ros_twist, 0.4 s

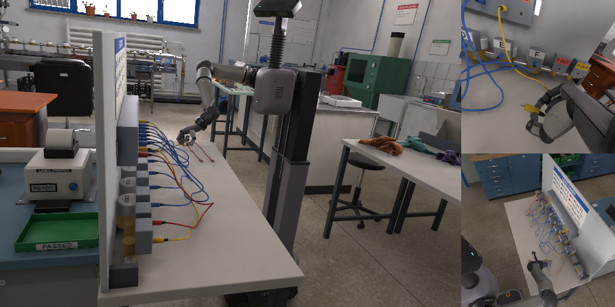R 477 120 900, 19 50 -85, 93 -36 0, 2, tips 14 28 90, 16 47 92, 6 38 53, -8 36 47. Base. Camera 679 1472 1352, -28 -90 -32, -96 26 10

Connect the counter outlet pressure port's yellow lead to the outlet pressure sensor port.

twist: {linear: {x: 0.066, y: -0.091, z: 0.024}, angular: {x: -0.02, y: 0.00, z: -0.69}}
gripper: {position: 0.000}
thumb: {thumb_x: 0.000, thumb_y: 0.000, thumb_z: 0.000}
index: {index_x: 0.000, index_y: 0.000, index_z: 0.000}
middle: {middle_x: 0.000, middle_y: 0.000, middle_z: 0.000}
ring: {ring_x: 0.000, ring_y: 0.000, ring_z: 0.000}
cmd_vel: {linear: {x: 0.000, y: 0.000}, angular: {z: 0.000}}
